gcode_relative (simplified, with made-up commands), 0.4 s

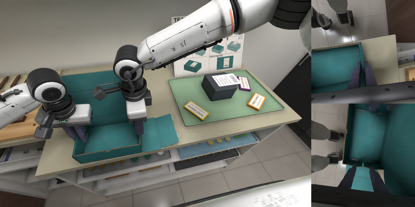R 409 -12 916, 1 1 -100, 100 -2 1, 45. L 418 205 881, 1 12 -99, 2 99 12, 12. Base. Head -12 50. Camera 142 -16 1346, 63 -13 -76, -21 -98 0

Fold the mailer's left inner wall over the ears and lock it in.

T2 G91 G1 X0.3 Y-0.4 Z-0.3 A-5.2 B0.0 C0.0 S8.6
